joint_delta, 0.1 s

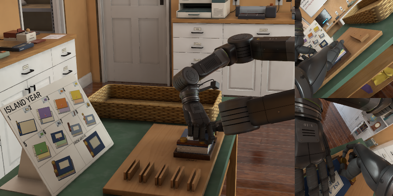R joints 88 35 -98 87 122 -64 -74, 440 -82 69, 0 0 -100, -43 90 0, 9, tips 18 29 106, 25 63 108, 6 44 69, -10 41 61, -21 40 55. L joints 76 -7 -110 101 -164 85 -77, 377 -179 22, 27 -10 -96, -90 33 -29, 30, tips 55 -104 75, 27 -143 96, 5 -153 102, -17 -145 97, -40 -123 85. Torso joints 277. Base. Camera 390 1337 667, 15 -94 -29, -99 -15 -3

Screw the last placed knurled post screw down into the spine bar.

R528555451597427660734491t501517491i496483488m500500497r500500498l500500499 L498501501496507494497497t500500500i499500500m500506506r500500500l501500500 T501 B500500500
